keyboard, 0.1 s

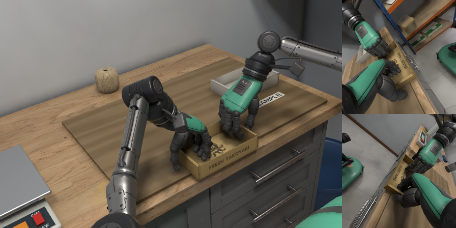R 135 546 764, 9 99 5, -83 11 -55, 2, tips 15 43 122, 21 59 124, 4 60 124, -12 60 121, -28 61 109. L -5 552 677, -7 100 -5, -83 -9 -55, 57, tips 15 -11 124, 22 -83 125, 4 -83 125, -12 -83 121, -27 -86 109. Base. Camera 583, -5 53 85, 100 9 0

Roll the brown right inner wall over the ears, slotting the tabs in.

R> a3 w4 x2 ring 0 -1 0 L> a2 r2 w4
